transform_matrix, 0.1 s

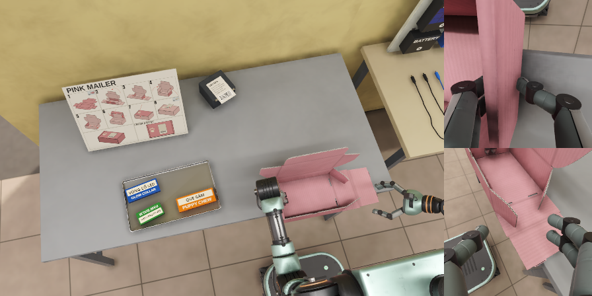R 334 -195 904, 42 67 -61, 89 -45 11, 76, tips 0 -47 146, 12 46 147, -12 46 146. L 415 167 825, -3 -23 -97, 1 97 -23, 2, tips 0 5 141, 12 -15 146, -12 -14 147. Base. Camera 145 444 2185, 37 -9 -93, -21 -98 1
right matrix: 0.201 0.887 0.415 0.334 0.590 -0.448 0.671 -0.195 0.782 0.110 -0.614 0.904; gripper: 0.076; thumb: 0.000 -0.047 0.146; index: 0.012 0.046 0.147; middle: -0.012 0.046 0.146
left matrix: -1.000 0.011 -0.028 0.415 0.017 0.972 -0.234 0.167 0.025 -0.235 -0.972 0.825; gripper: 0.002; thumb: 0.000 0.005 0.141; index: 0.012 -0.015 0.146; middle: -0.012 -0.014 0.147
base: 0.000 0.000 0.000

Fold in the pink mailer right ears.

right matrix: 0.203 0.887 0.414 0.334 0.590 -0.448 0.671 -0.195 0.781 0.108 -0.615 0.904
left matrix: -0.999 0.008 -0.038 0.413 0.016 0.974 -0.228 0.167 0.035 -0.228 -0.973 0.815; gripper: 0.000; thumb: 0.000 -0.012 0.131; index: 0.012 0.008 0.137; middle: -0.012 0.008 0.137
